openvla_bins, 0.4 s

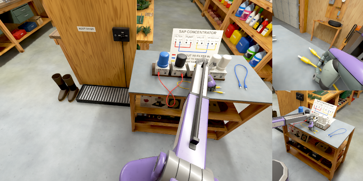R 591 -15 967, 40 54 74, 16 75 -64, 0, tips 17 38 105, 20 54 104, 6 36 86, -9 32 79, -18 32 70. Base. Camera 1583, 0 -65 -76

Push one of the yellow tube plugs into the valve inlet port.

128 124 125 128 128 128 0 128 132 127 128 124 126 128 126 124 128 127 124 130 127 123 128 128 128
